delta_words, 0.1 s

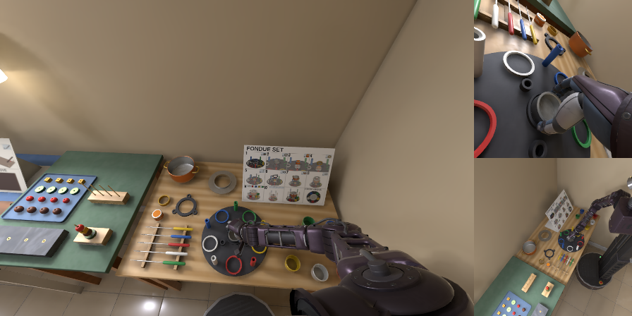R -10 791 275, 1 100 0, -68 1 74, 53, tips 13 7 105, 20 73 105, 5 72 105, -9 36 47, -18 35 43. Base. Head -17 47. Camera 824, 0 73 68, 100 0 0

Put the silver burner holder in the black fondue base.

R down 1 tipaway 0 open 6t500496500i500505500m500505500r500499500l500500500 B500500500
